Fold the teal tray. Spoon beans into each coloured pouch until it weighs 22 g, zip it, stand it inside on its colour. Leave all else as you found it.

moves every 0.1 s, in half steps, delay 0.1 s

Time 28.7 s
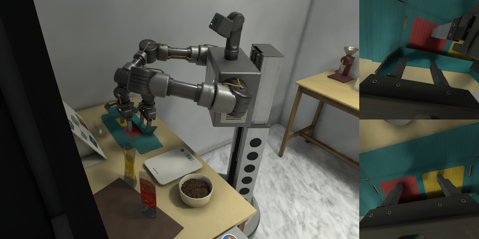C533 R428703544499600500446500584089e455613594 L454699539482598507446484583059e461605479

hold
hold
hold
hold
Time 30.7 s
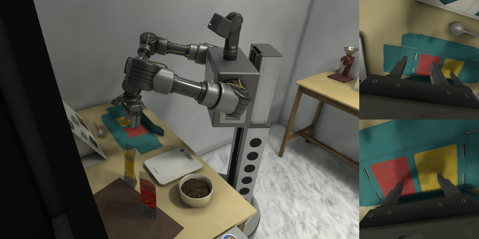C533 R438701553486599491446500584090e455608612 L437679515490599500448495585060e466590461

R545500532492502510500 L412540540494500497500
R544502528 L417548551496500496500
R539502522499504501500 L425552549496500498500
R526502511 L449562536497498500500
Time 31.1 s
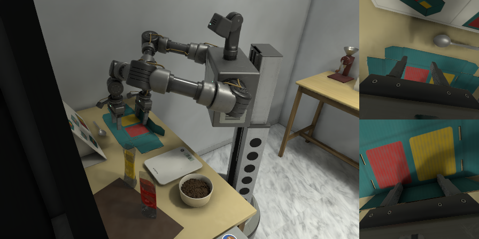C533 R446701559480597487447500585090e457609623 L419687522494600497448499585060e463598477

L474568519499494501500
R501510499 L490568507500492500500
R499520499 L497558503501492501500e495538513
R499526499 L500538503e497522503
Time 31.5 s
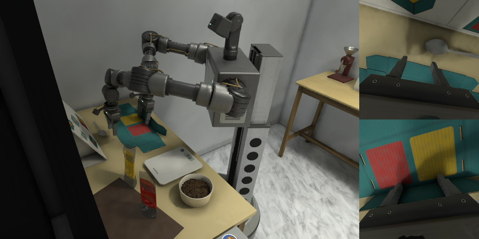C533 R449702560480597488448500586090e457609624 L414699525494600496445501583060e461609488

R500524500 Le499504501
hold
R500526500
hold
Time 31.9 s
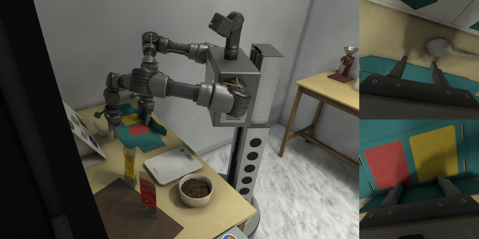C533 R449703560480597488448500586090e456610623 L415702525494600496443500582060e461611489

hold
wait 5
L494510503
L493514507
L502514511500498500500
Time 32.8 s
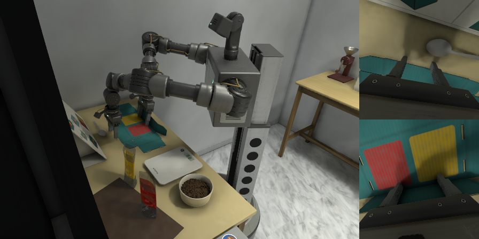C533 R449703560480597488448500586090e456610623 L414702525493600496443499582060e461611489

L512506513
L512504510
L511504509
L510502508497498494500
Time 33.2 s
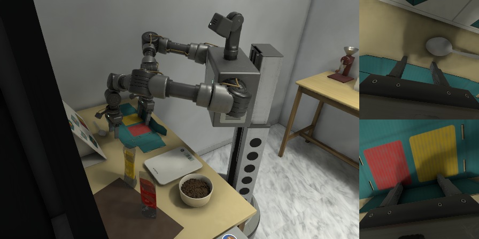C533 R449703560480597488448500586090e456610623 L415704526492600495443499582060e461612490

L508500509495498491500
L509500510491500490500
L509500510491502490500
L511500512493506490500
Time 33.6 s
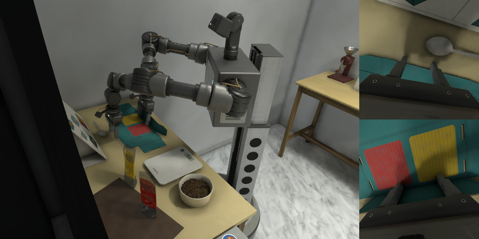C533 R449703560480597488448500585090e456610624 L415703526494599491443504582060e462612494

L511500512498508491500
L511498512500508494500
L509494510
L509490510
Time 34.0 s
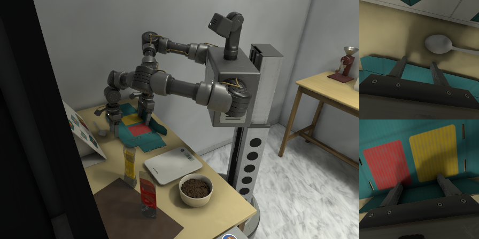C533 R449703560480597488448500585090e456610624 L415703527496599487448509585060e463612499

L511488512503504494500
L512482513506506497500
L518476516510508499500
L527472521514504501500
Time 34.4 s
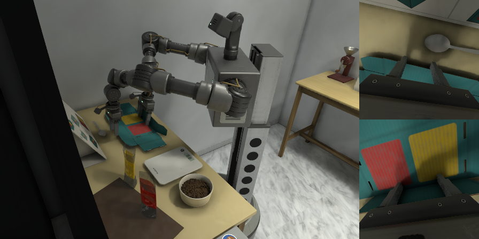C533 R449703560480597488448500585090e456610624 L416700527496599488448508585060e463610498

L540474529519502497500
R496526498 L558482540529500484500
L574492552538502471500
L573506547538502468500
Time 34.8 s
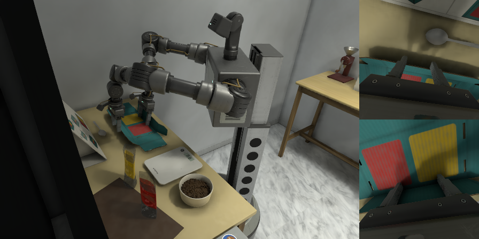C533 R449703560481597488447500585090e456610624 L420694530496600498448500585060e462605488

L563526540531504472500
L547530528521502481500
L534530523
L525532518506500495500
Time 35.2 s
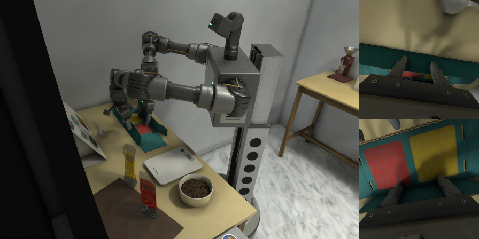C533 R449703560481597488447500585090e457610624 L432695537512598518448491585060e460610478

L519532515
L516532512
L516532512
L514534512
